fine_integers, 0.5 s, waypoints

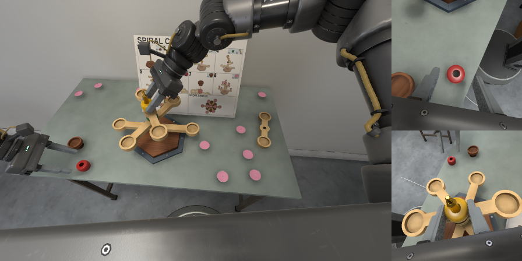R 461 120 934, -26 66 -71, 93 37 0, 36. L 348 397 803, 7 -57 -82, -99 -12 0, 58. Base. Head -4 55. Camera 122 -4 1269, 57 -3 -82, -6 -100 0
46133,11995,93351,-13641,-20128,-5621,3602,34797,39716,80277,19983,-17671,6315,5838,0,0,0,-614,9669

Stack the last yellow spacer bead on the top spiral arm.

46122,11975,92385,-13648,-20143,-5632,6100,34774,39693,80317,19981,-17672,6321,5838,-8,0,3,-584,9657
